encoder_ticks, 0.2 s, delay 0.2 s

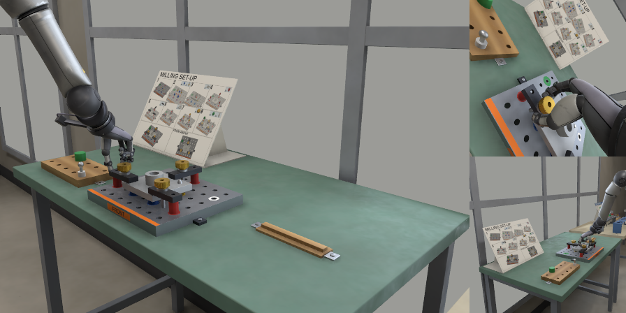R joints 140 -5 -23 127 -35 27 43, 451 -269 93, 1 0 -100, 97 -25 1, 37, tips 13 16 104, 20 62 105, 7 70 107, -9 34 55. Torso joints 756. Base. Camera -480 -826 421, 93 25 -28, 26 -96 0
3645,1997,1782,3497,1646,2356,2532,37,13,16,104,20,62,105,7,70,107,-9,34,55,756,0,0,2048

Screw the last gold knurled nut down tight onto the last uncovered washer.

3627,2038,1786,3422,1597,2304,2558,33,12,17,104,20,62,105,5,63,105,-9,34,56,757,0,0,2048
